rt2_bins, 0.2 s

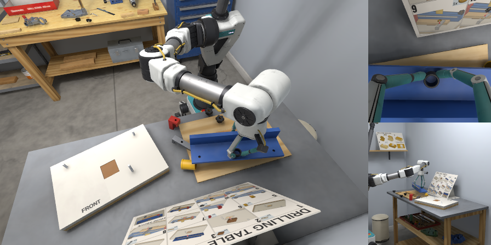R 703 -237 91, 0 0 -100, -71 -71 0, 59, tips 0 -14 198, 17 11 199, -64 37 200. Base. Camera 913 -512 654, -57 20 -79, 36 93 -2

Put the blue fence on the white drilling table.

0 121 113 142 126 128 101 191 128 128 128 129 128 128 128 128 128 128 128 128
